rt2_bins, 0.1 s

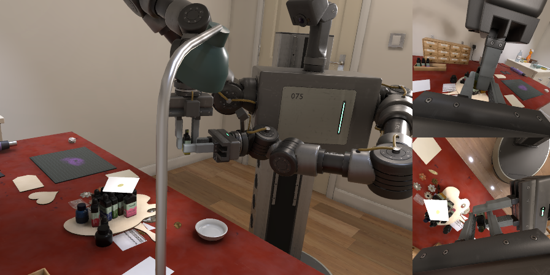R 319 -370 170, 0 0 -100, -31 95 0, 26. L 322 -370 164, 31 -95 0, -95 -31 0, 27. Camera 1081 -333 430, -95 1 -30, -1 100 6

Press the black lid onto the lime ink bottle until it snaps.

0 128 128 133 128 128 128 196 128 128 128 128 128 128 255
